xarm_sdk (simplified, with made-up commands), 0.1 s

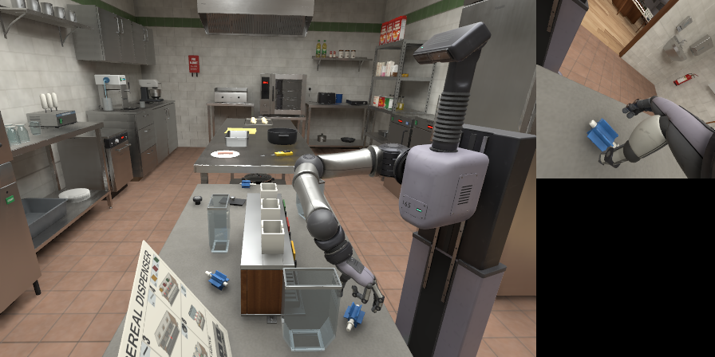R 388 114 67, 0 0 -100, -61 79 0, 69, tips 13 -1 104, 20 79 106, 6 80 106, -8 34 55. Base. Camera 807 558 563, -36 -87 -33, -93 38 2
arm.set_servo_cartesian([387.7, 114.5, 67.0, -179.9, -0.1, -142.1])
arm.set_gripper_position(723)
arm.move_thumb(12.6, -1.4, 104.5)
arm.move_index(19.9, 79.5, 105.6)
arm.move_middle(5.8, 80.0, 105.6)
arm.move_ring(-8.3, 33.7, 55.2)
base.move(0.0, 0.0, 0.0)

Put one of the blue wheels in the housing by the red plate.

arm.set_servo_cartesian([388.0, 114.7, 64.0, -179.8, -0.1, -142.2])
arm.set_gripper_position(721)
arm.move_index(19.9, 80.0, 105.6)
arm.move_middle(5.8, 80.3, 105.6)
arm.move_ring(-8.3, 33.8, 54.7)
base.move(0.0, -0.2, 0.0)
